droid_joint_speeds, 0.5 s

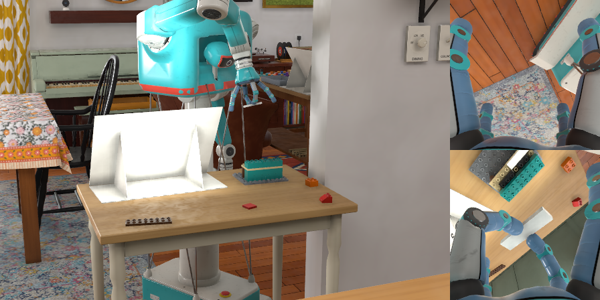R joints 105 33 -100 132 -107 71 -26, 320 -79 998, 31 -3 -95, 82 -51 28, 11, tips 0 -12 111, 79 0 120, 0 12 111, -79 0 120. L joints -38 7 2 46 65 -13 96, -130 349 475, 7 -3 -100, 97 -22 8, 126, tips 0 73 123, 73 0 123, 0 -73 123, -73 0 123. Torso joints 514. Base. Camera 1561 -1782 1339, -61 76 -23, 78 62 0

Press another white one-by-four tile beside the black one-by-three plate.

[0.00, -0.01, 0.00, -0.01, 0.00, 0.00, 0.00, 1.00, 0.000, 0.000, 0.000, 0.000, 0.000, 0.000, 0.000, 0.000, 0.000, 0.000, 0.000, 0.000, 0.00, 0.01, -0.01, -0.01, 0.04, 0.01, -0.03, 0.00, 0.000, 0.000, 0.000, 0.000, 0.000, 0.000, 0.000, 0.000, 0.000, 0.000, 0.000, 0.000, 0.000, 0.003, 0.002, -0.074]
